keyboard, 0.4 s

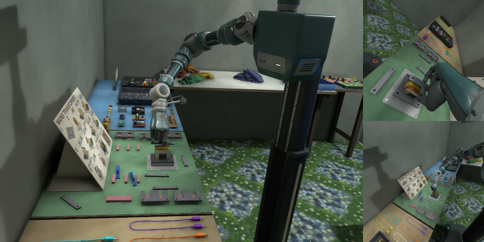R -41 559 1182, -1 100 0, 14 0 -99, 5, tips 18 33 106, 18 60 108, 7 45 63, -10 43 56, -22 41 51. Base. Camera 644, 2 35 93, 100 -7 0

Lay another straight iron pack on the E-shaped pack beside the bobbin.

> d1 f14 w2 x4
